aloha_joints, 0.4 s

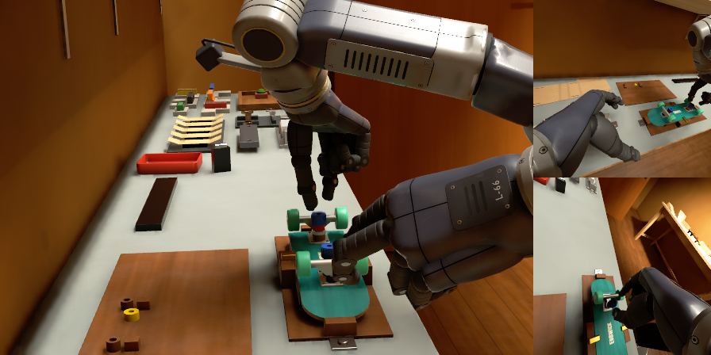R joints -46 60 56 64 -84 -114 102, 496 -160 81, 0 -1 -100, -47 -88 1, 13, tips 15 27 124, 15 67 125, 6 43 74, -10 40 66, -21 39 59. L joints -97 4 122 126 43 -90 11, 407 153 120, 10 -71 -70, -99 -14 0, 91, tips 15 6 124, 24 -100 125, 6 -101 125, -10 -40 66, -21 -39 59. Torso joints 559. Base. Camera 459 705 331, 11 -96 -26, -99 -11 -3
[-1.690, 0.077, 2.133, 2.195, 0.753, -1.569, 0.192, 0.95, 0.015, 0.006, 0.124, 0.024, -0.100, 0.125, 0.006, -0.101, 0.125, -0.010, -0.040, 0.066, -0.021, -0.039, 0.059, -0.796, 1.039, 0.976, 1.120, -1.471, -1.988, 1.774, 0.13, 0.015, 0.027, 0.124, 0.015, 0.067, 0.125, 0.006, 0.043, 0.074, -0.010, 0.040, 0.066, -0.021, 0.039, 0.059, 0.559, 0.000, 0.000, 0.000]

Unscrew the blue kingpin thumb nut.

[-1.689, 0.082, 2.135, 2.194, 0.752, -1.569, 0.186, 0.95, 0.015, 0.007, 0.124, 0.024, -0.100, 0.125, 0.006, -0.100, 0.125, -0.010, -0.040, 0.066, -0.021, -0.039, 0.060, -0.819, 1.041, 1.063, 1.103, -1.506, -1.920, 1.802, 0.13, 0.015, 0.027, 0.124, 0.015, 0.067, 0.125, 0.006, 0.043, 0.073, -0.010, 0.040, 0.065, -0.021, 0.039, 0.059, 0.560, 0.000, 0.000, 0.000]
